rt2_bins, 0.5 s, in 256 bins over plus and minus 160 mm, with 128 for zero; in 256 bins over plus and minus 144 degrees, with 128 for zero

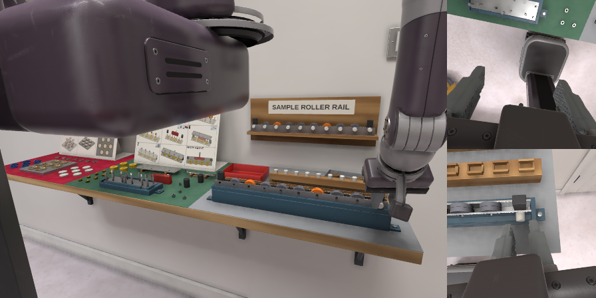R 379 -419 84, 62 1 -78, 11 -99 8, 22. L 331 252 311, 0 0 -100, 0 -100 0, 94. Base. Camera -197 -317 326, 88 40 -24, 41 -91 -4

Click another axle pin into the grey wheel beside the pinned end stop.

0 179 122 166 99 134 166 196 128 128 128 128 128 128 0 128 128 128
